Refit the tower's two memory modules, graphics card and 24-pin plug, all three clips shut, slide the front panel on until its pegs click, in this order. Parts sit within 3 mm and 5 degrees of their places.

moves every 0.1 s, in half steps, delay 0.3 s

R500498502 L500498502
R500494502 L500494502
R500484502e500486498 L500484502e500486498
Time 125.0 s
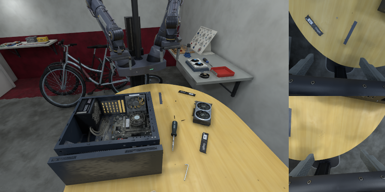C535 R455598468500600500405500468110e416499523 L538588482500600500405500468110e553500553

R500476502e500476498 L500476502e500476498
R500478502e502476496 L500480502e500476498
hold
L502498502
hold
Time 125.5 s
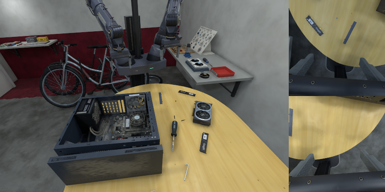C535 R455595468500600500405500468110e416496523 L538585482500600500405500468110e553497553

hold
hold
R514506504500498500460 L513500508500498500500
R534514506500494500460 L533502514500496500500
R561524511500488500460 L562504522500494500500
R581534514500484500500 L583506528500492500500
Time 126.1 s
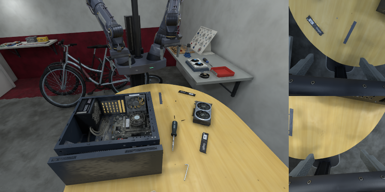C535 R455594468500600500405500468110e416495523 L538584482500600500405500468110e553496553

R597542516500482500500 L599508534500490500500
R603544514498482500460 L606508537500488500500
R601542514498482500500 L604508537500488500500
R599542514500482498500 L602508536500490500500
R599544514500482498500 L603506534500490498500
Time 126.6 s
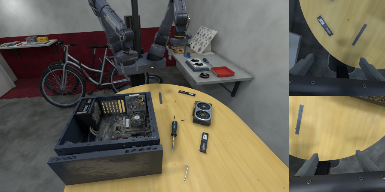C535 R469600470500600500409500459089e425497512 L552586486500600500407500463110e558496559

R599544514500482498500 L603506534500490498500
R603544514498480498500 L605508535498488498500
R601542514498480500500 L605508535498488500500
R601542516500482500500 L602508536500488500500
R601544516500482498500 L602508536502490498500
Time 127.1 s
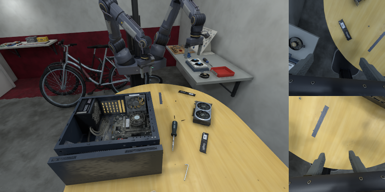C535 R499614473500600500418500443056e445504499 L583588496500600501412500453110e563496564

R601544514500480498500 L603508534500490498500
R597544514498480498500 L601508534500488500500
R597544514498482498500 L597506534500488500500
R601544514500482498500 L591506533500490498500
R599542514500482500500 L568504524500494498500
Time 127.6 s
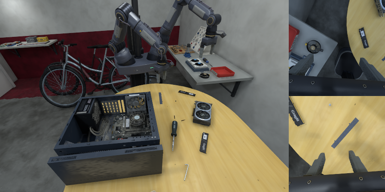C535 R527626477499600500429500429056e469517493 L612591505500600500417500444110e569499563

R597542514500482500500 L541502515500496498500
R597542514498482498500 L517498508
R587538510498482498500
R565528510500486498500
R541516507500492498500 L498498502
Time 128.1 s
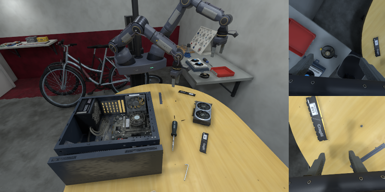C535 R554638480499600500442500418056e490536494 L632593511500600500421500438110e576505558

R518506502
R504500500
hold
hold
hold
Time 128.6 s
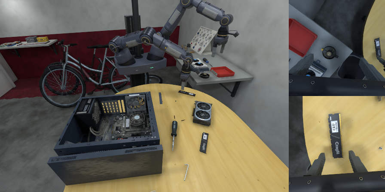C535 R569645482499600500451500413056e501550498 L633593512500600500422500438110e576505558

hold
R496498502 L496496502
L494496501
R496496502
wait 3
R498506502
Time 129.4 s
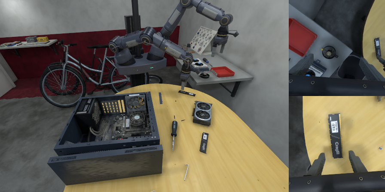C535 R569645482500600500451500413056e501550498 L633592512500600500422500438110e576504559

R498518502
R498532500
R498540498500498500500
R498540500
R498534500
R498522500
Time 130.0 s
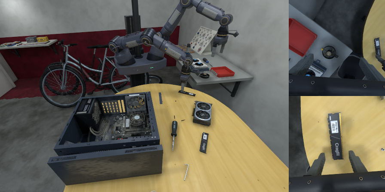C535 R569647482500600500451500413056e502552498 L633592512500600500422500438110e576504559

R498512500498500498460
R498506502498500500460
R496500502500500500460e499508494
R498498502500500500460
R498498500500500500467
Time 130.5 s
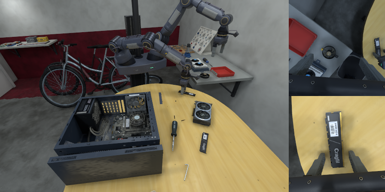C535 R569656481500600500452500412056e503558497 L633592512500600500422500438110e576504559

R498498502500500500500 L498498502
R498496502 L496498502498498502460
R498488502 L484498496496498503460
R498474502 L467496488493496505460
R494452501502500498500 L438494477489492509460
